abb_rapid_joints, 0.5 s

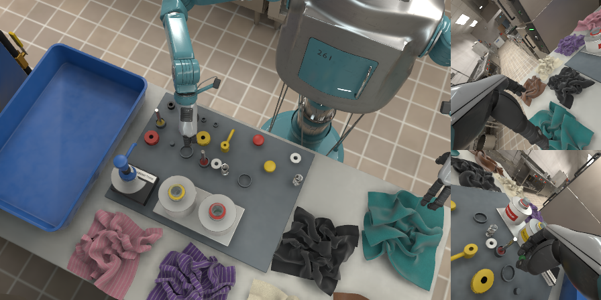R joints 30 68 -34 118 58 -59 20, 444 -313 1033, -1 0 -100, 93 36 -1, 8, tips 15 35 125, 24 57 126, 6 60 125. L joints 85 80 -54 134 79 -89 52, 381 318 1244, 0 0 -100, -100 0 0, 96, tips 15 12 123, 21 -106 124, 4 -106 125. Torso joints 423. Base. Camera 868 -6 2198, -34 -16 -93, -43 90 0
T_ROB_R: MoveAbsJ [29.6,68.3,-34.5,117.6,58.1,-58.7,20.2], vmax, fine, tool0;
T_ROB_R: g_MoveTo 8.2;
T_ROB_R: Set_thumb [15.0,35.5,124.7];
T_ROB_R: Set_index [24.1,57.4,125.8];
T_ROB_R: Set_middle [6.5,59.8,125.1];
T_ROB_L: MoveAbsJ [85.4,80.2,-54.0,134.1,79.4,-89.0,51.7], vmax, fine, tool0;
T_ROB_L: g_MoveTo 96.0;
T_ROB_L: Set_thumb [15.2,12.0,123.1];
T_ROB_L: Set_index [21.2,-105.7,124.2];
T_ROB_L: Set_middle [4.1,-106.2,125.3];
Set_torso [423.0];
Set_base [0.0,0.0,0.0];

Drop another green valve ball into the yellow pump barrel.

T_ROB_R: MoveAbsJ [51.2,47.4,-38.8,94.5,55.6,-71.7,11.9], vmax, fine, tool0;
T_ROB_R: g_MoveTo 0.0;
T_ROB_R: Set_thumb [16.2,44.6,122.2];
T_ROB_R: Set_index [23.0,52.4,124.1];
T_ROB_R: Set_middle [6.3,55.7,123.4];
T_ROB_L: MoveAbsJ [85.4,80.3,-54.0,134.1,79.4,-88.9,51.7], vmax, fine, tool0;
Set_base [0.0,0.1,0.0];
